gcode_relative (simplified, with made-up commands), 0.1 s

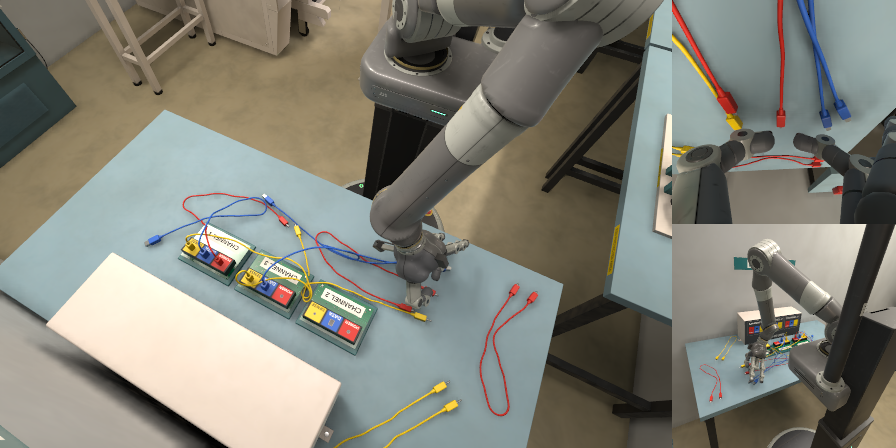R 423 227 39, -2 47 -88, -99 9 7, 22, tips 0 -24 158, 30 125 156, 0 22 160, -30 123 159. Base. Camera 778 136 839, -44 -20 -87, -43 90 1

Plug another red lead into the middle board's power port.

G91 G1 X0.3 Y0.6 Z-8.2 A1.9 B0.2 C-0.2 S22.2
